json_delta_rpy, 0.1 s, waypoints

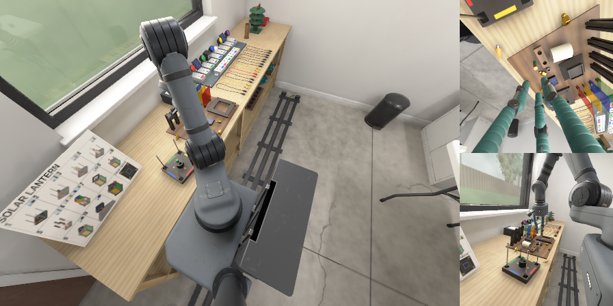R 384 -381 169, -6 -29 -95, 97 23 -13, 31. Base. Camera -31 107 841, 23 -48 -85, -90 -43 0

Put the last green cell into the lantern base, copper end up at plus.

{"arm": {"position": {"x": 0.1, "y": -10.2, "z": -21.2}, "rotation": {"roll": 6.2, "pitch": -3.6, "yaw": -10.2}}, "base": {"forward": 0.2, "left": 0.2, "turn_left": -0.1}}
